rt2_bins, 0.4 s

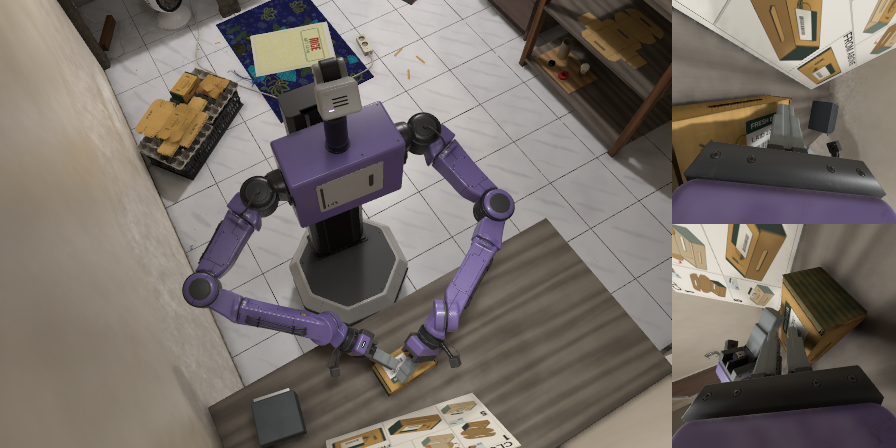R 585 -86 81, 67 63 -41, -30 -28 -91, 14. L 628 -73 80, 37 -73 -57, -6 -64 77, 0. Base. Camera 816 -237 1480, -43 11 -89, 38 92 -7

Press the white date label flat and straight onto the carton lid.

0 128 124 124 128 128 128 218 128 124 124 128 128 128 255 128 128 128
